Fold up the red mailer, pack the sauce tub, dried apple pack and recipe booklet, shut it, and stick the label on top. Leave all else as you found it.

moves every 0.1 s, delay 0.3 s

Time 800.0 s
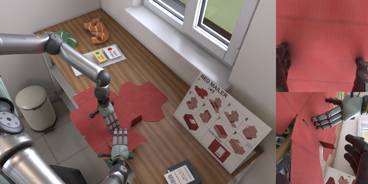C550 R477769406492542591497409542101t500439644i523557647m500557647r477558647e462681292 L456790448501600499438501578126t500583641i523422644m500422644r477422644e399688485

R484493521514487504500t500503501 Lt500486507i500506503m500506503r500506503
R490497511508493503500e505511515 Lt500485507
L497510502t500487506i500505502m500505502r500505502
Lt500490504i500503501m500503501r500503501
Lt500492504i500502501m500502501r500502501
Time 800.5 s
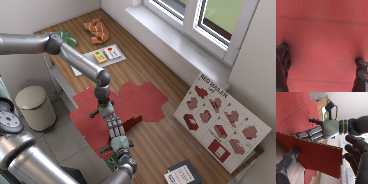C550 R469763416468521592494402520099t500441645i523557647m500557647r477558647e465688301 L456790448501600499438501578126t500582642i523423645m500423645r477423645e399688485

R496501506502499500500 L497509501t500494503i500501501m500501501r500501501
R488502517507497502500 Lt500495503
R484503522509496503500 Lt500495502i500501500m500501500
R489502515 L497510502t500496502r500501500
R497500503
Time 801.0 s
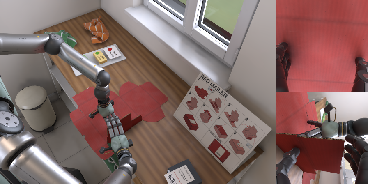C550 R467763419466516593494401515099t500441645i523557647m500557647r477558647e466691304 L456790448501600500438501578126t500582641i523422645m500422645r477422644e399688485

R504499491498501499500
R507500478495503498500t500503500i500498500m500498500r500497500 Lt500492503i500502501m500502501r500502501
R507501463492505497500t500505500i500494500m500494500r500494500 L497509502t500489505i500504502m500504502r500504502
R500503453491506497500t500508500i500491500m500491500r500491500 Lt500488505i500505502m500505502r500505502
R490505449493506498500t500510500i500490500m500490500r500490500 L497509501t500485507i500507503m500507503r500507503
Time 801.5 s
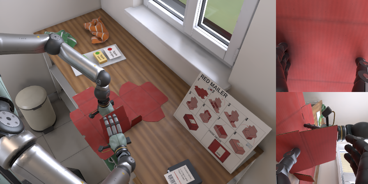C550 R466763418466515593494401514097t500442645i523557647m500557647r477557647e465691303 L456790448501600500438501578126t500583641i523422644m500422644r477422644e399688485

R484511453493505499500i500495500m500496500r500495500
R486523463491505498500i500496500m500496500r500496500 Lm500506503
R492535475489504497500t500501500i500497500m500497500r500497500 Lt500487505i500505502m500504502r500505502
R498545489488503497500t500495500i500499500m500499500r500499500 Lt500490505i500503502m500503502r500503502
R497544503489503497500t500498500i500499500m500499500r500499500e506519515 Lt500492504i500502501m500502501r500502501
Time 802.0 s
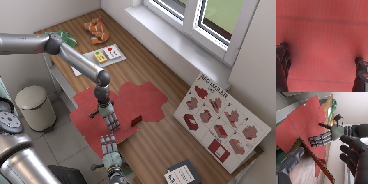C550 R462770392477532592492405531078t500452645i523547647m500547647r477547647e458680287 L456790448501600500438501578126t500582642i523423644m500423644r477423645e399688485

R489527519492502498500t500500499 Lt500494503i500502501m500502501r500502501
R483505526495500499500t500513499i500493500m500494500r500493500 Lt500495502i500501500m500501500r500501500
R484486524498496499500t500501500i500499500m500499500r500499500
R487473520500495500500t500501500i500501500r500501500 Lt500496502
R489466518500496500500t500498500 Lt500494503
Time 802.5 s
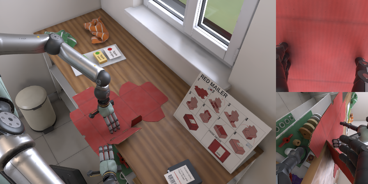C550 R458786396482547586490412546074t500453645i523544647m500544647r477544647e460686293 L456790448501600499438501578126t500582641i523422644m500422644r477422644e399688485

R486467520500497500500t500499500 Lt500491505i500503502m500503502r500504502
R480476526 Lt500488505i500505502m500505502r500505502
R476489530t500502500
R475503532t500503500 Lt500491504i500503501m500503501r500503501
R478514528e507523523
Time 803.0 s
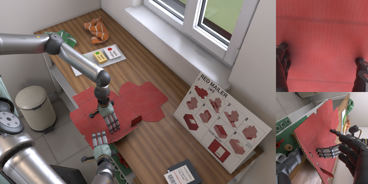C550 R450772407476547585487412545076t500451645i523544647m500544647r477544647e462682292 L456790448501600500438501579126t500582641i523422644m500422644r477422644e399688485

R484520520t500503500 Lt500489505i500504502m500504502r500504502
R491519512 Lt500488505
R495512505
R499500501 Lt500489505
R502481497 Lt500490505i500504502r500504502
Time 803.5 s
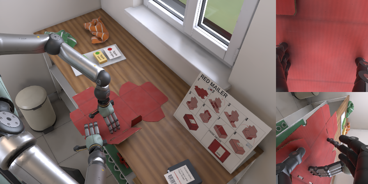C550 R440778419476547585487412545072t500455645i523544647m500544647r477544647e464693302 L456790448501600500438501578126t500582641i523422644m500422644r477422644e399688485

R502468494500503500500t500498500 Lt500491504i500503501m500503501
R498470492500510500500t500498500 Lt500492504r500503501
R491478490501517500500t500496500i500502500m500502500r500502500 Lt500493504i500502501m500502501r500502501
R482491488502523500500t500493500i500505500m500506500r500506500 Lt500493503
R477501487503527500500t500491500i500509500m500509500r500509500
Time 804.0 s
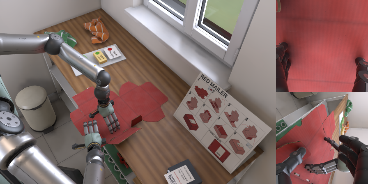C550 R440769417482547586490412546072t500455645i523544647m500544647r477544647e462687296 L456790448501600500438501578126t500582641i523422644m500422644r477422644e399688485

R477505487503527499500t500490500i500509500m500509500r500508500 Lt500494503i500502501m500502501
R482505489501523499500t500494500i500506500e478538506 Lt500493504
R490504494500513500500r500503500 Lt500492504i500503501m500503501r500503501
L497509501499500500500
L497510501t500494503i500502501m500502501r500502501
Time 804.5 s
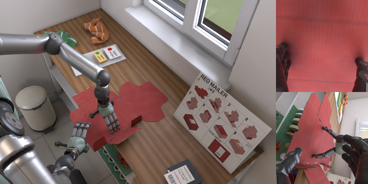C550 R431767410522544587511410543092t500445645i523554647m500554647r477554647e452700293 L455790448501600500438501579126t500582641i523422644m500422644r477422644e399688485

Lt500493503
Lt500491505i500504502m500504502r500504502
hold
R499500502 Lt500491504i500503501m500503501r500503501
R499500503 Lt500493503i500502501m500502501r500502501
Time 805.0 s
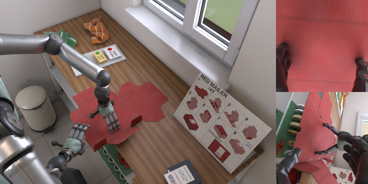C550 R431768410525544586512410542093t500444645i523555647m500555647r477555647e451702293 L456790448501600500438501579126t500582641i523422644m500422644r477422644e399688484

Lt500494503i500501501m500501501r500501501
Lt500494503
Li500502501m500502501r500502501
hold
R499507500 L497504501t500496502i500501500m500501500r500501500
R499517501 L497496501t500498501i500498499m500498499r500499499
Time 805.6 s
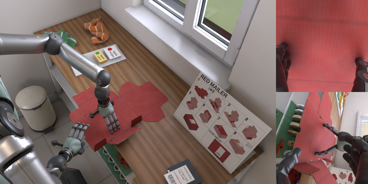C550 R431768410525544586512410542093t500444645i523555647m500555647r477555647e451702294 L455790448501600500438501579126t500582641i523422644m500422644r477422644e399688484

R498522502 L498487501t500502499i500496498m500496498r500496498
R497523501 L498480501t500499500i500499499m500499499r500499499
R497523500 L497477507498499497500t500496502i500505502m500505502r500504502
R497524500 L496476517494497494500t500492503i500509503m500509503r500508503
R499520505 L495478532490495490500t500489503i500510503m500510503r500511503
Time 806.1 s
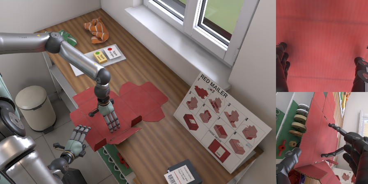C550 R431777411525544586512410542093t500444645i523555647m500555647r477555647e449707296 L455786449501600499438501579126t500581642i523420643m500420643r477420643e398686487

R502514511500500500500 L494482544486494486500i500509502m500509502r500509502
R503506515 L493484550484493484500i500509501m500509501r500509501e433499552
R504501516 L493483552483492483500i500510500m500510500r500509500e429499544
R504498515 L493483550483492482500t500497500i500511500m500511500r500511500e432503532
R504499514 L494484550484492482500t500493500i500511500m500510500r500511500e434503523
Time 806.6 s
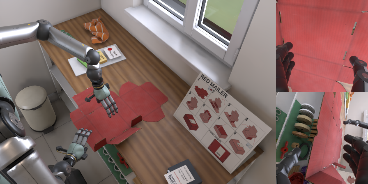C550 R431786415525544587512410542093t500444645i523555647m500555647r477555647e447712301 L453775467522596481434529569119t500570645i523433647m500433647r477433647e374684512

R504499516 L494484551484492483500t500490500i500510500m500510500r500511500
R505498516 L494485550484493483500t500490499i500511500m500511500r500511500
R504490511e507499507 L494494540486494485500t500491499i500505500m500505500r500505500
R500478504e508492500 L496508520491497489500t500491499i500505500m500505500r500505500
R500470500 L498517508494498492500t500490500
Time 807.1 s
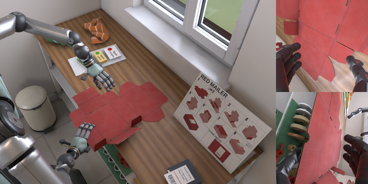C550 R434785424525544586512410542093t500444645i523555647m500555647r477555647e449715306 L451765494555573460442568545093t500561646i523450647m500450647r477450647e341685524

R500469498 L498519505495499493500t500497500i500501500m500501500r500501500
R500469499 L497519505495499492500t500492501i500506500m500506500r500506500
R499468499t500499500 L497518506495498492500t500499500i500501500m500501500r500501500
R498468500 L497519506495498493500t500497500
R499470499 L498519506495499493500t500496500i500501500m500502500r500501500
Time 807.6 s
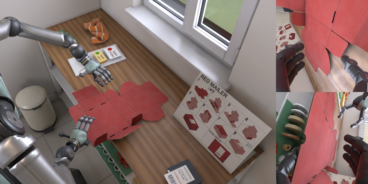C550 R435771425525544586512410542094t500444645i523555647m500555647r477555647e452709303 L450773502567557453453582533079t500551645i523455647m500455647r477455647e335692521

R499477499 L503514499496499494500t500486499i500507500m500507500r500507500
L511505488t500498500i500499500m500499500r500499500
L516500480m500497500
L517499479
R499509499t500501500e502503505 L512499484
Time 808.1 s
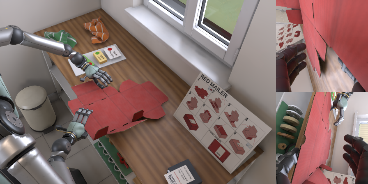C550 R434758425525544586512410542095t500443645i523555647m500555647r477555647e454705300 L451781502574546450462589525065t500542645i523459647m500459647r477459647e337701517

R499524499e499508508 L505499493
R499533499e496511508
R498536498e494513508
R497535496e494513508
R497533495i500501500r500501500
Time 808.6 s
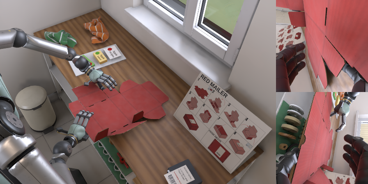C550 R434767425525544586512410542094t500443645i523555647m500555647r477555647e453708302 L457781496574546450462589525073t500546645i523455647m500456647r477455647e341703515

R495520487t500496500i500504500m500504500r500504500
R490500474t500493500i500508500m500508500r500508500
R489478476t500490500i500510500m500510500r500510500 Lt500501499
R493460489t500490500i500511500m500511500r500511500
R500458501495497499500t500488500i500509500m500511500r500509500
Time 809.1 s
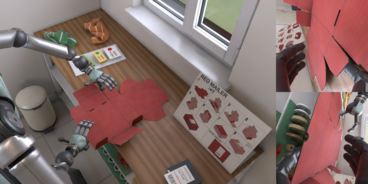C550 R432780419525544587512410542101t500440645i523559647m500559647r477559647e449711301 L457781496574546450462589525073t500546645i523455647m500455647r477455647e341703515

R506466509489492498500t500488498i500511498m500511498r500511498
R510481515485488497500i500509497m500508497r500509497
R515494520483486497500t500493498e532474518 Lt500499500
R518502520483486497500e533477527
R518505518483487497500
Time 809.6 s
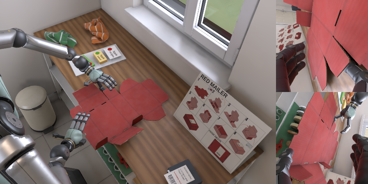C550 R432763419517555582505417555126t500424644i523575646m500576646r477575645e456699297 L457781496574546451462589525074t500547644i523455647m500455647r477455647e341703515

R517506517482487496500m500501500
R516506517480485496500
R517507518479485496500 Lt500499501
R517507518479486497500
R517507519479485497500
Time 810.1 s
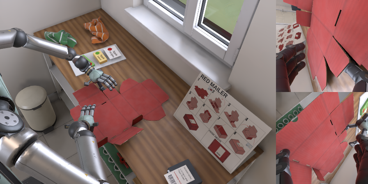C550 R442766430503578562481440577126t500419643i523578644m500579644r477578644e473690317 L457781496574546451462589525073t500547644i523455647m500455647r477455647e340703515

R517509520479485496500e511486571
R518513521479485496500e504486573
R518518520479485496500
R517524517480486496500
R516529515484488497500
